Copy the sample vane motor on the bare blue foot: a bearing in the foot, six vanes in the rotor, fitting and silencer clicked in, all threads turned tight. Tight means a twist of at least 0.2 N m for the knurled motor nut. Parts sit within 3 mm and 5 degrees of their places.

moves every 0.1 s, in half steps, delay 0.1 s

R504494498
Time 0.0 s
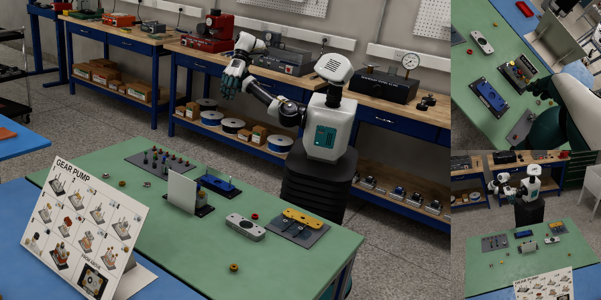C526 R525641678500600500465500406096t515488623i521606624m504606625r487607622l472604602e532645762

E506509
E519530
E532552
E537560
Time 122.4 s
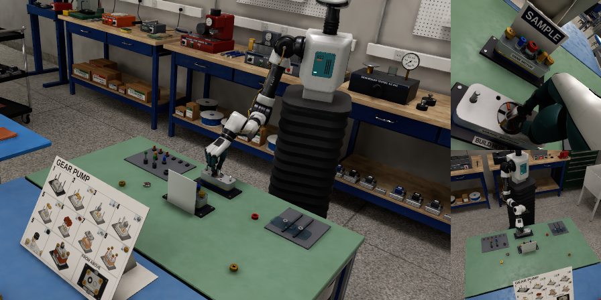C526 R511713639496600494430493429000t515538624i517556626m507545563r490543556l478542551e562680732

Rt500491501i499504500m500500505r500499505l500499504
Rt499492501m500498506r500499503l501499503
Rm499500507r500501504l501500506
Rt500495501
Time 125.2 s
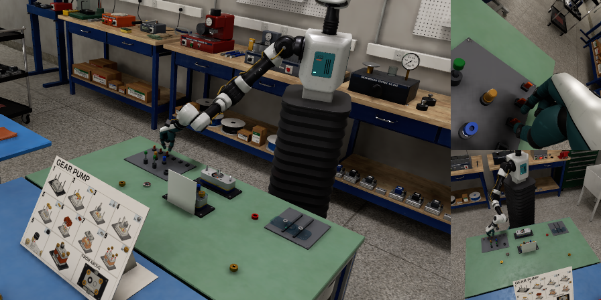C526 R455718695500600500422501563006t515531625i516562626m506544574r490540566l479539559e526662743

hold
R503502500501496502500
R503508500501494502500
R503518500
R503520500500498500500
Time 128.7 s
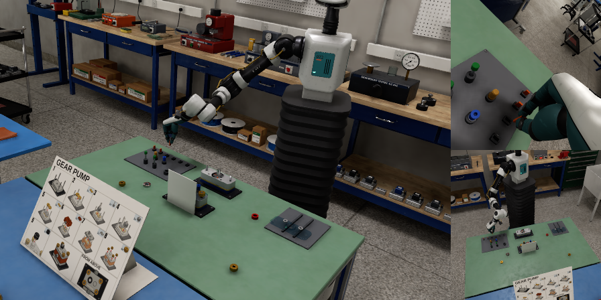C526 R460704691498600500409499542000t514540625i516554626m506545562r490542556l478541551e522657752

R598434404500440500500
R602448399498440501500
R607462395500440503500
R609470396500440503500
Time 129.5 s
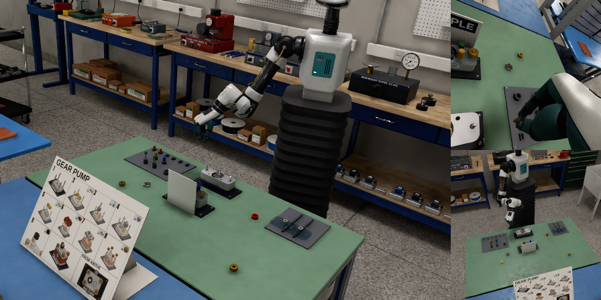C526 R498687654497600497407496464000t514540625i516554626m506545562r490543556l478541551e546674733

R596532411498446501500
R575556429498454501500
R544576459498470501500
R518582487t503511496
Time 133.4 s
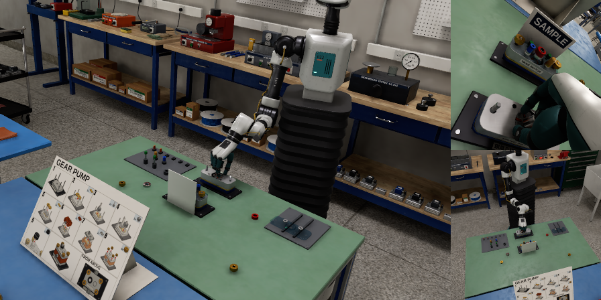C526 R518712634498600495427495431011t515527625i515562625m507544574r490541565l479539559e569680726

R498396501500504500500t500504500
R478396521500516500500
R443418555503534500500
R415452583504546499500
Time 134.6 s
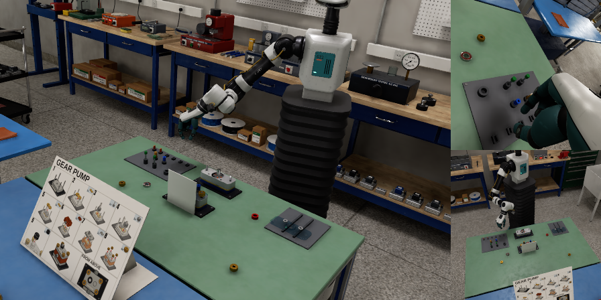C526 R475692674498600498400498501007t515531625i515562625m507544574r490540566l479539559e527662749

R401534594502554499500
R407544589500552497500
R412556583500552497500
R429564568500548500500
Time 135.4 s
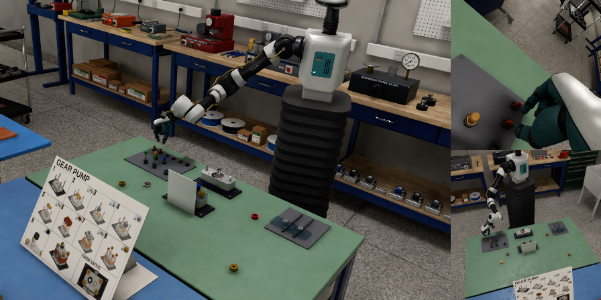C526 R447713702500600499419500559007t515531625i515562625m507544574r490540566l479539559e520654750

R504520499501506502500
hold
hold
hold
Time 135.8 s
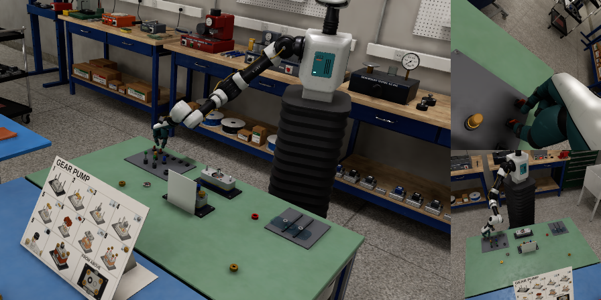C526 R447717702500600500422500562007t515531625i515562625m507544574r490540566l479539559e522658746

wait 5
R504502499500498500500
R504510499500496500500
R506518501
R503522500
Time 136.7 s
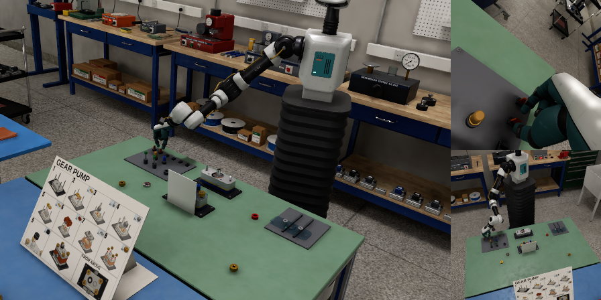C526 R447719701500600500420500561007t515531625i515562625m507544574r490540566l479539559e523658746

R503516500
R502508499
R503500500
hold
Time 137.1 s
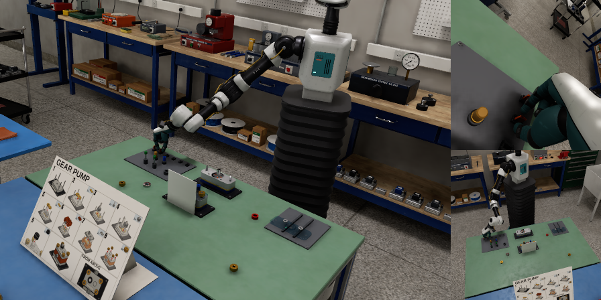C526 R447722702500600500420500561007t515531625i515562625m507544574r490540566l479539559e524660744

R503496500
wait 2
Rt500506500i501495500
hold
Rt500506500
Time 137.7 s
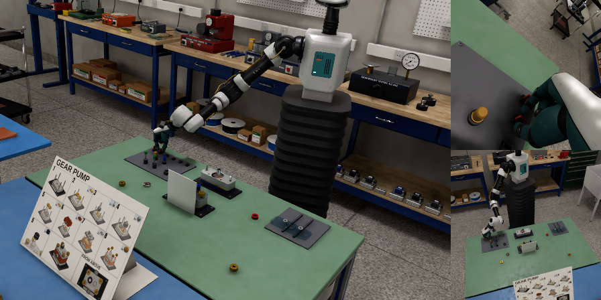C526 R447722702500600500420500560003t515534625i516560625m507544574r490540566l479539559e524660744

Rt500506499i500495500
Rt500505499
Rt500505500i500495500
R503492500t500501499i500497499
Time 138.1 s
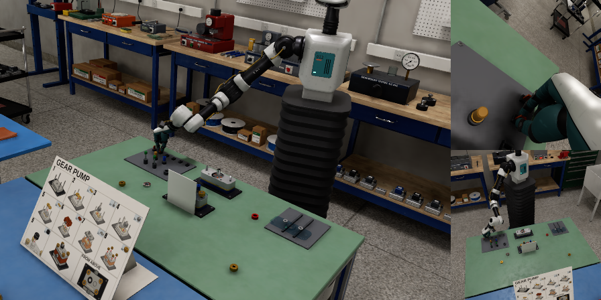C526 R447722702500600500420500560000t515539624i516556626m506544574r490540566l479539559e524660744

R503484500t500505498i501493497m500500498r500500498l500500499
R503476500t501508496i502491496m500500497r500500497l501500497
R503474500t501509497i501493497m500500497
R503478500t501509497m500500497r500500497
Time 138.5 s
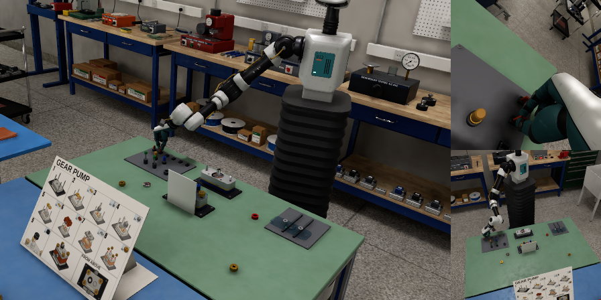C526 R447720702500600500420500560000t515539624i517554625m507544572r490540564l479540557e524659745

Ri501493498m500500497r500500497l500500498
R502492499m500500497l500500498
Rm500500497r500500497l500500498
Ri501491497m500500497r500500497l500501498
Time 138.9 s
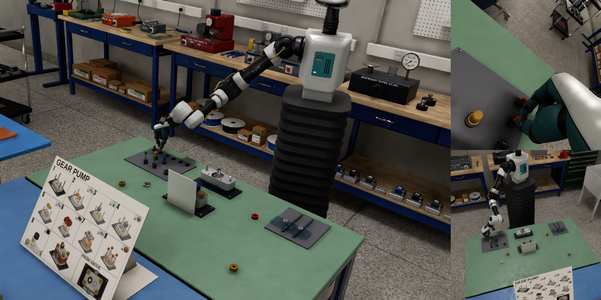C526 R447718702500600500420500560000t515540624i516555625m507544569r490540561l479540555e523658746

R504492499500496500500
R510472493500480500500m500500497r500501498l500501498
R518448481501458502500
R538434461501436502500
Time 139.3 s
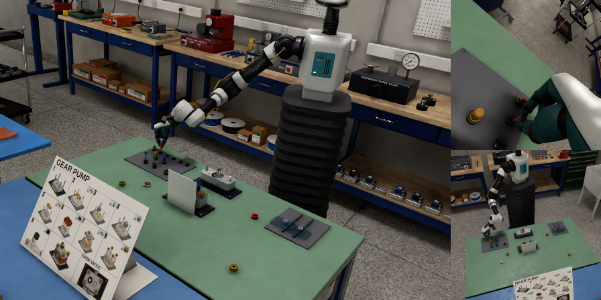C526 R448715701500600500416500554000t515540624i516554625m507544565r490540558l479541553e522657748

R559434441501422502500m500501498r499501499l500501499
R578444424498414501500
R585454414498410501500
R589466409500408500500r500501499
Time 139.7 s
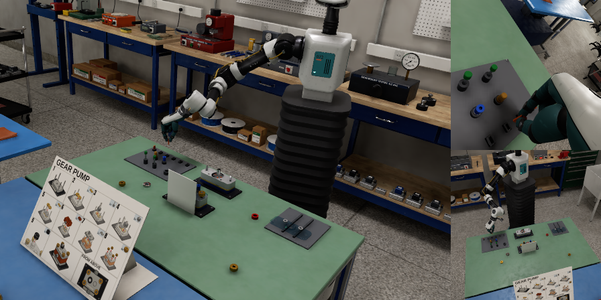C526 R459704689498600500400498506000t515540624i516554625m507545563r490541557l478542552e517648762

R588472407498406501500
R589480406498406501500
R589484406497406500500
R589490406497406500500
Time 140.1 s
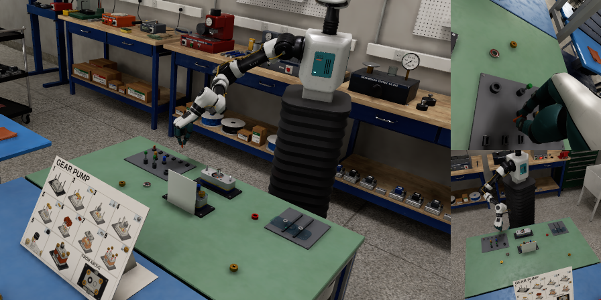C526 R476699672498600499415497447000t515540624i516554625m507545563r490542556l478542551e516645766

R588492407496406501500
R588496404496408501500
R588500404497408500500
R587506405497408500500
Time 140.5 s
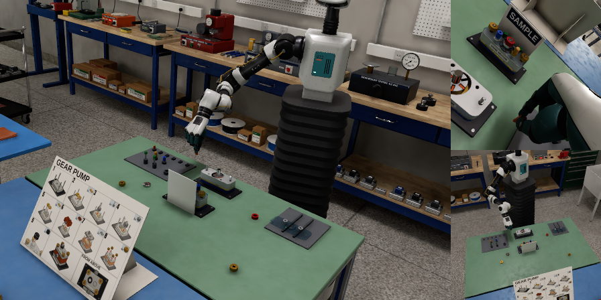C526 R492699655499600496461496408000t515540624i516554625m507545563r490542556l478542551e521654759

R583512408496410498500
R575522419496418498500
R561530435496432498500
R538538461499456498500
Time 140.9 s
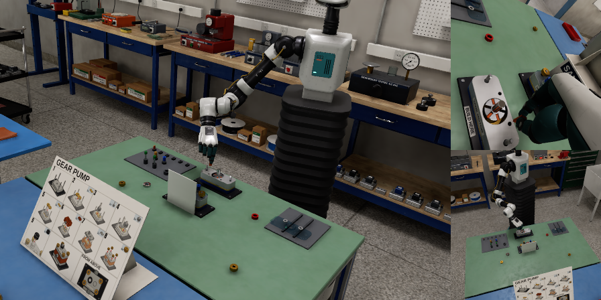C526 R507702639502600495517495402000t515540624i516554625m507545563r490542556l478542551e530664740

R518540484499478498500
R504528499
R501512502
hold
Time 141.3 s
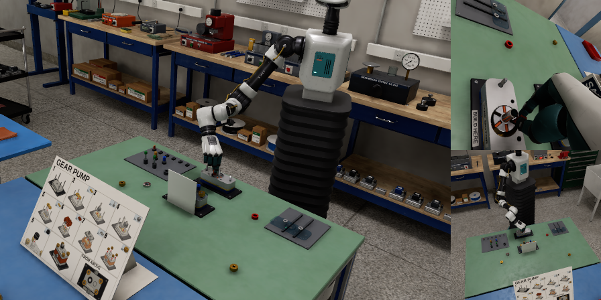C526 R511709635504600495531494405000t515540624i516554625m507545563r490542556l478542551e534667731

hold
R503496500
R504496502497502500500t502508498r500501499
R505498504494506499500
R505500504494508499500
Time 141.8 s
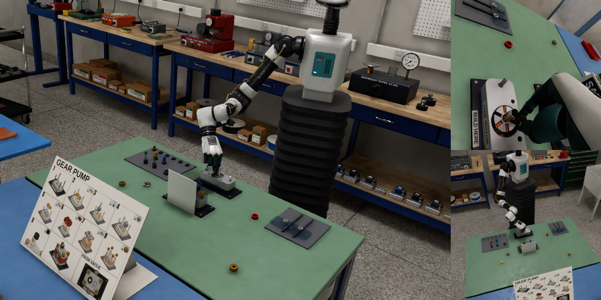C526 R511709635504600494530493405000t515540624i516554625m507545563r490542556l478542551e534667731

R505504504
R503506500
R503508500
R502506499
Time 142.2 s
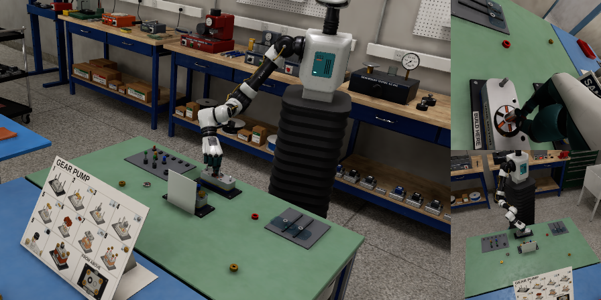C526 R511711636504600492527491404000t515540624i516554625m507545563r490543556l478542551e535668734

R503506500
R503506500498500501500
R503508500
hold
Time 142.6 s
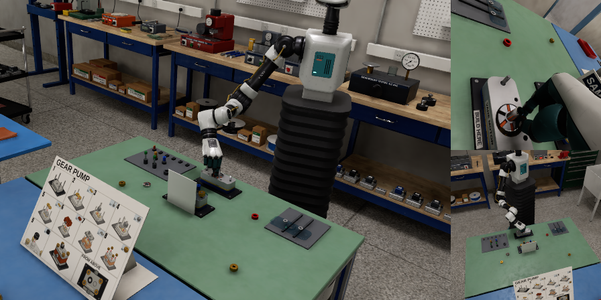C526 R511712635504600491527491404000t515540624i516554625m507545563r490543556l478542551e535668734

R501502502
R503498500
hold
hold
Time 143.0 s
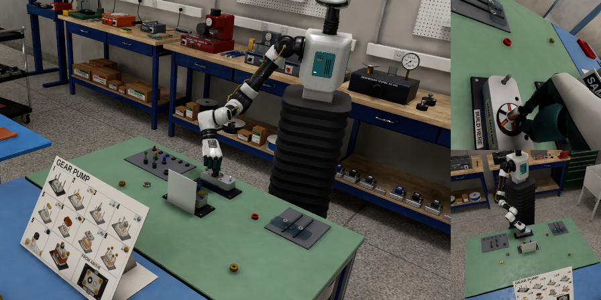C526 R511713635504600491527491404000t515540624i516554626m507545563r490543556l478542551e536668734

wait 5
R500500500
hold
hold
R503500500t501507497i501492497
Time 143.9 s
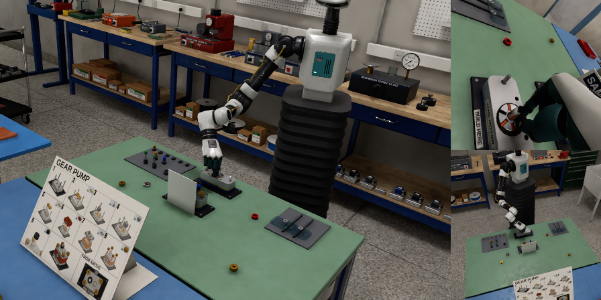C526 R511713635504600491527491404000t516540624i516554626m507545563r490543556l478542551e536668733

Rt501503499i501496499
Rt500499500i500501500
Rt500498500i500502500
Rt500495500i499504499
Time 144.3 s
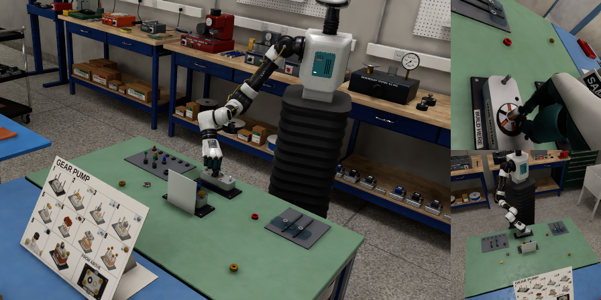C526 R511713635504600491527491404000t515540624i516555626m507545563r490543556l478542551e536668733

Rt500492500i499507499m500499503r500499502l500499502
Rt500490501i499507500m500498504r500499504l501498503
Rt500490501i500504500m500499508r500497505l501498506
Rt500491501r500499506l500500504
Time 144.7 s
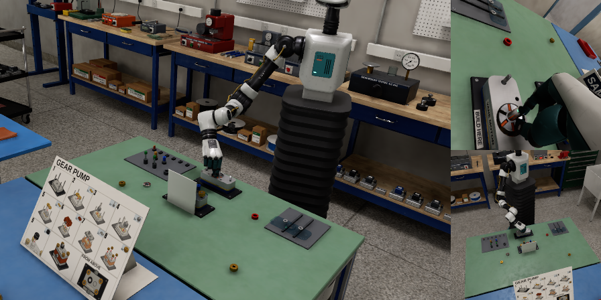C526 R511713635504600491527491404002t515536623i515562625m507544565r490542558l478541553e536668733

Ri500499500l500500503
Rm500500502r500500504l500500502
Rt499495501m499500502r500500502
Rm499500502r500500502
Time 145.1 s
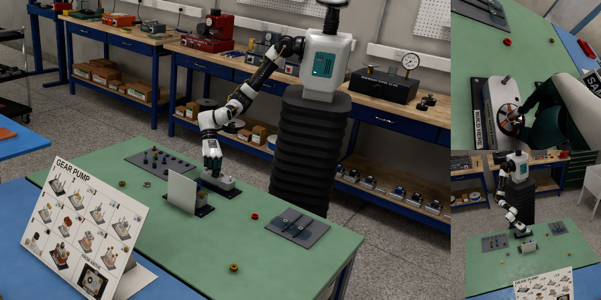C526 R511713635504600491527491404008t515530624i516562625m507544571r490541564l478540557e536668733

Rt500497501m500500502l500500501
Rt500498501r500500501
Rt501499501m500500501
Rt501500501l501499501
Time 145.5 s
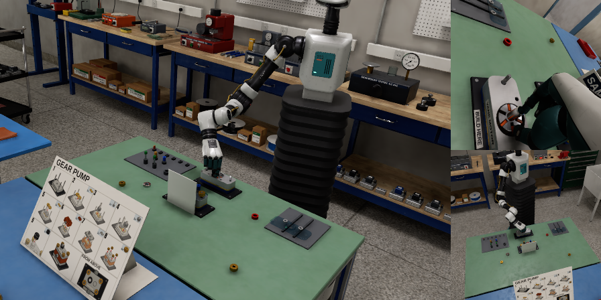C526 R511713635504600491527491404009t514528624i516562625m506543573r490540565l478540559e536668733

R500484503500504500500
R498458504500510500500t501500501
R478436524500532500500t500501500
R450434553503558500500t500503499
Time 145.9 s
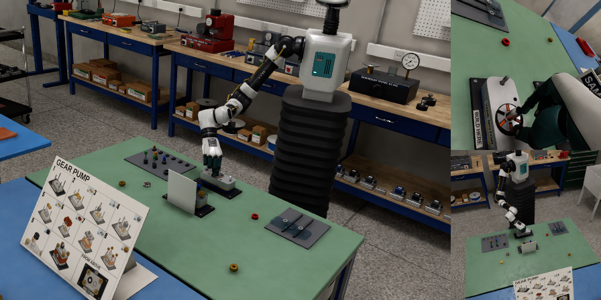C526 R511710636504600492524491403009t515529625i516562625m506543574r490540566l479539560e535668735

R427446579503576500500
R417460587503582500500
R415472591503584500500
R411482589503586500500
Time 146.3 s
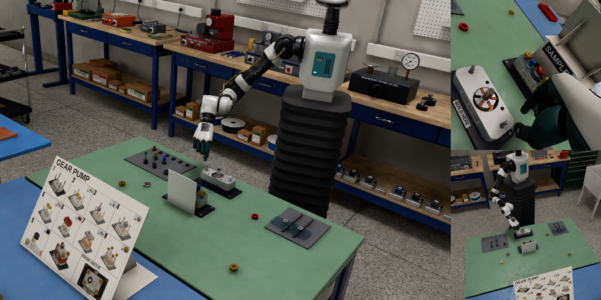C526 R498700648500600493481493402006t515532624i516562625m506543574r490540566l479539560e525660752

R408488591503588500500
R403494595503590498500
R398498601503594498500
R395504603503596498500
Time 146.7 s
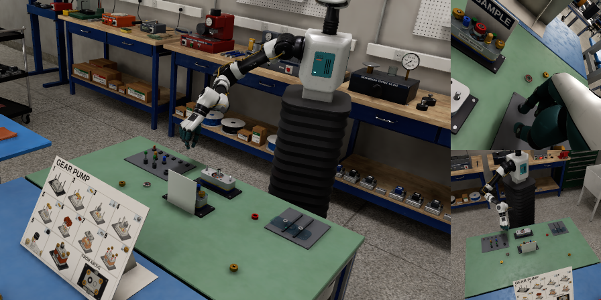C526 R481698666498600495431495428006t515532624i516562625m506543574r490540566l479539560e516644765

R397508602504596499500
R396514605503598498500
R398522604503598498500
R398532601503596498500
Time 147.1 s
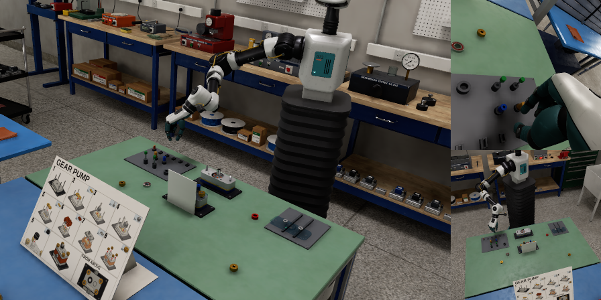C526 R461700686497600498402497482006t515532624i516562625m506543574r490540566l479539560e510633767

R409542593502590496500
R427552577500580497500
R449558558500566497500
R474558535502550499500
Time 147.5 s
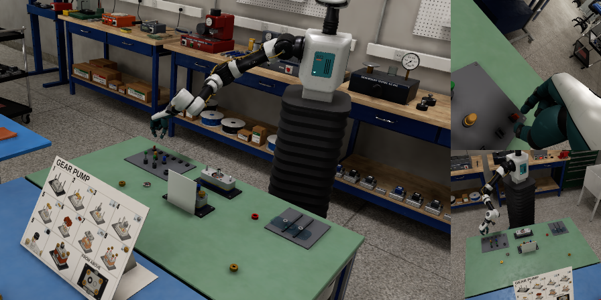C526 R442707703499600499408499540006t515532624i516562625m506543574r490540566l479539560e514646759

R490552517502536499500
R501532504
hold
hold
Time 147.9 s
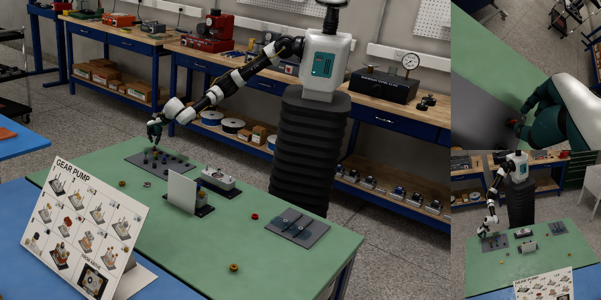C526 R438717708500600500422500562006t515532624i516562625m506543574r490540566l479539560e519654746

hold
R506502501500498500500
R506510501500496500500
R506518501
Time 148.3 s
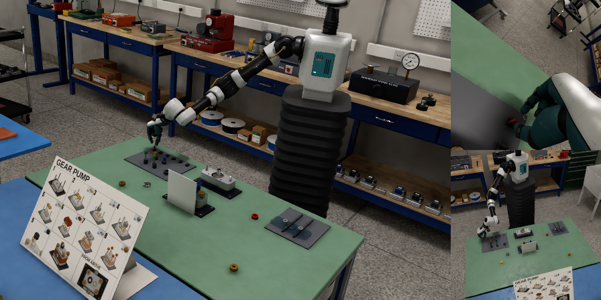C526 R438718708500600500422500562006t515532624i516562625m506543574r490540566l479539560e519655746

R503522500
R503518500500498500500
R504510499
R503500500
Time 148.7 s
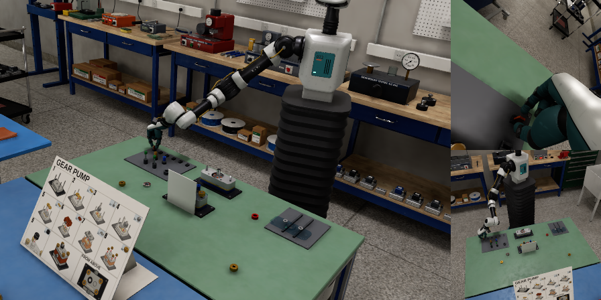C526 R439722708500600500421501561006t515532624i516562625m506543574r490540566l479539560e521656744

hold
hold
hold
Rt500504500i500496500
hold
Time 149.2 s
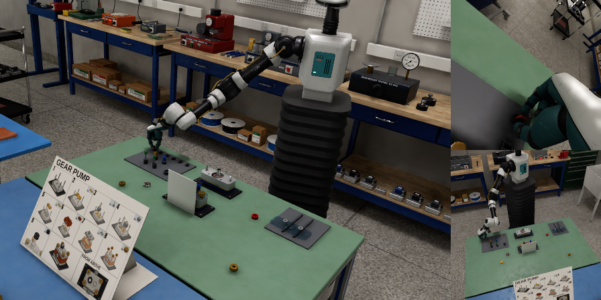C526 R439723708500600500420500560006t515532624i516562625m506543574r490540566l479539560e521657744

Ri501496500
Rt500504500i501495500
hold
Rt500504500i500495500
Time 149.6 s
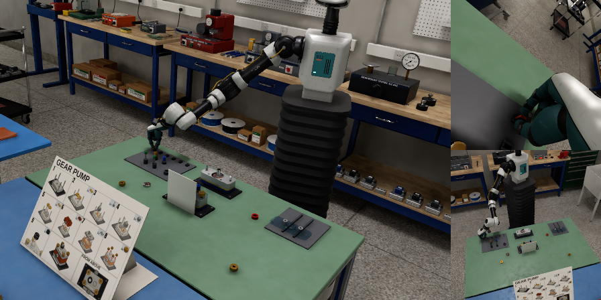C526 R439723708500600500420500560000t515536624i516557625m506543574r490540566l479539560e521657744

Rt499504500i500495500
Rt500501500i500499500
Rt500504499i501495498l500500499
Rt501508497i502491496m500500497r500500497l500500497
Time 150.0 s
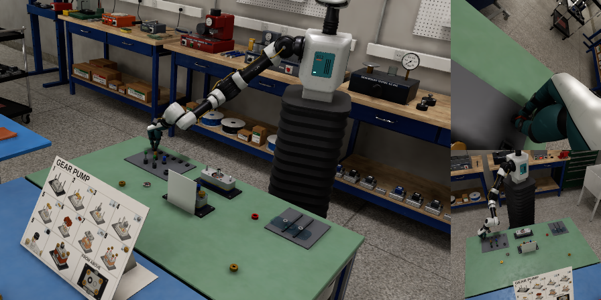C526 R439723708500600500420500560000t515538625i516554626m506543574r490540566l479539560e521657744

R503492500i501493497l501500497
R504484499t501510496i501495497m500500497r500500497
R504476499t501509497i501496498m500500497r500500497l501501497
R504472499i501496497m500500497
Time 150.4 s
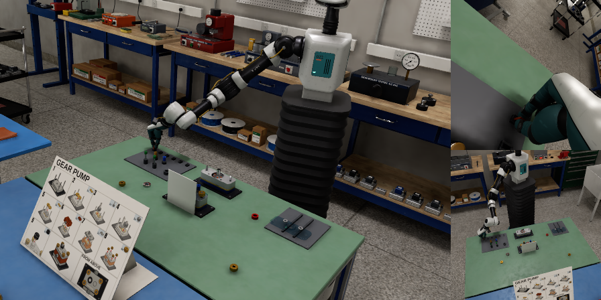C526 R439721708500600500420500560000t515537624i517551625m506543571r490540563l480539557e521656745

R504476499
R503486500t501510497m500500497r500500497l500500498
hold
Rt501506498i501492497m500500497l500500498
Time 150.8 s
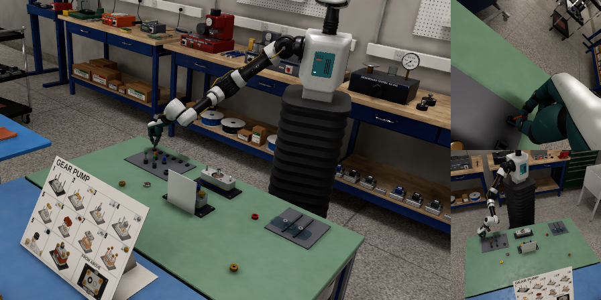C526 R439718708500600500420500560000t515540624i517554625m506544567r490540560l479540554e520655747

Ri501491497m500500497r500501498l500501498
hold
hold
R501494502m500501498r499501499l500501499
hold
